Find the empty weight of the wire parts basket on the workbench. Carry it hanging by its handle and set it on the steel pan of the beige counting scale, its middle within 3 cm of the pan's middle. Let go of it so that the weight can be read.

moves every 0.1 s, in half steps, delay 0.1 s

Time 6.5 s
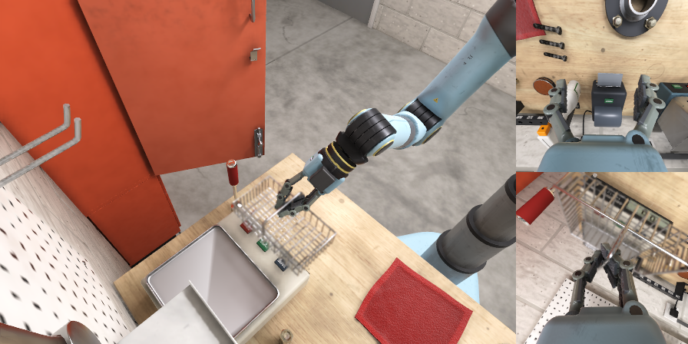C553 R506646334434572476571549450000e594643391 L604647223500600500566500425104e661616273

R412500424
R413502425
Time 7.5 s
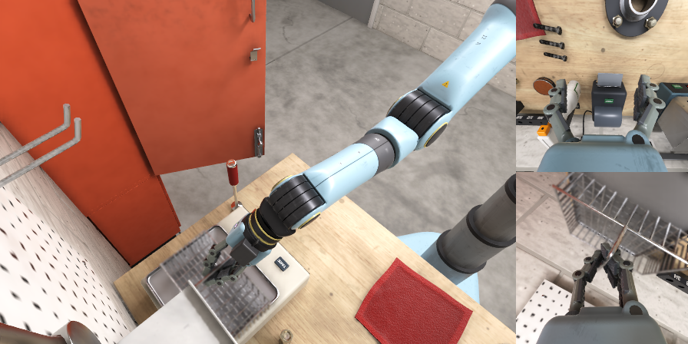C553 R475650305434571476571549450000e577614367 L604647223500600500566500425104e661616273

hold
L502498501
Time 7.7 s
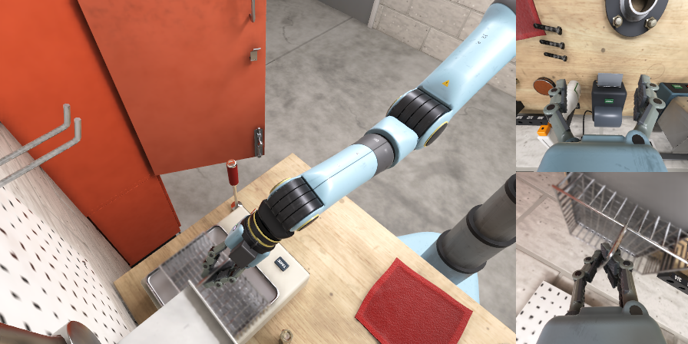C553 R475651305434571476571549449000e576614367 L604647223500600500566500425104e661616272

hold
hold
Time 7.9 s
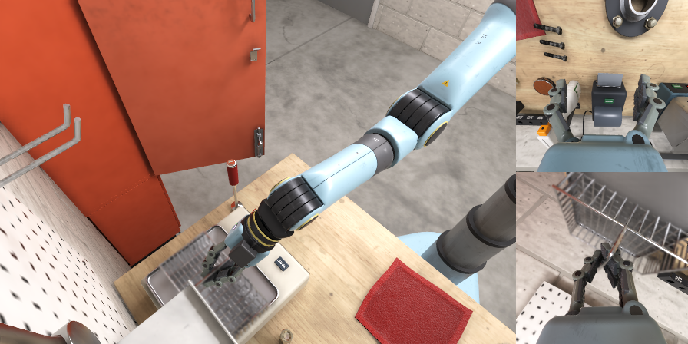C553 R475651305434571476571549449000e576614367 L604647223500600500566500425104e661616272

hold
R502498504
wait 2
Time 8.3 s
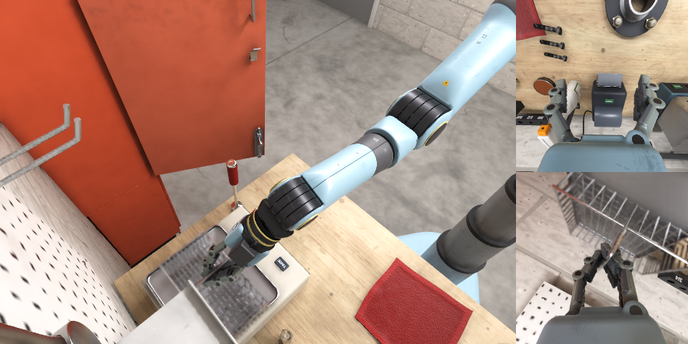C553 R475651306434571476571549449000e577614367 L604647223500600500566500425104e661616272

R500498503
hold
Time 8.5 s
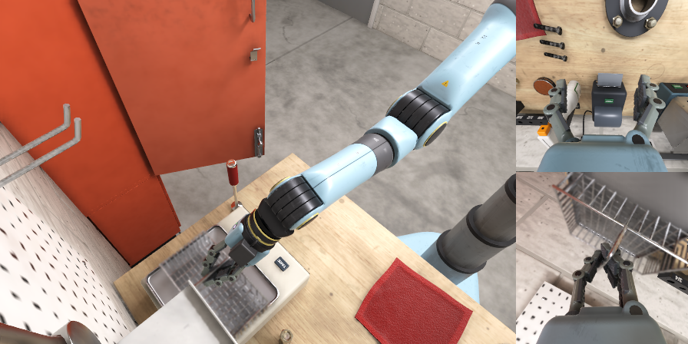C553 R475651306434571476571549449000e577614367 L604647223500600500566500425104e661616272

hold
R502500501
